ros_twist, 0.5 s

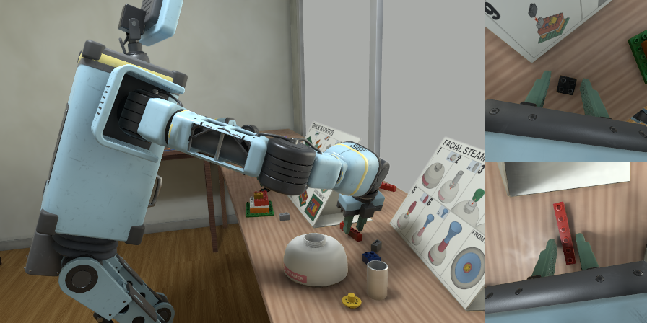R 573 -336 28, 7 37 -93, 98 -18 1, 31. L 576 167 41, 14 -35 -93, -92 -39 0, 47. Base. Camera -101 -1084 478, 41 88 -24, 90 -43 -7

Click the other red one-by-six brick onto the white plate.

right_twist: {linear: {x: 0.001, y: 0.000, z: -0.002}, angular: {x: 0.00, y: 0.00, z: 0.00}}
right_gripper: {position: 0.000}
left_twist: {linear: {x: 0.000, y: 0.000, z: 0.000}, angular: {x: 0.00, y: 0.00, z: 0.00}}
left_gripper: {position: 0.047}
cmd_vel: {linear: {x: 0.000, y: 0.000}, angular: {z: 0.000}}
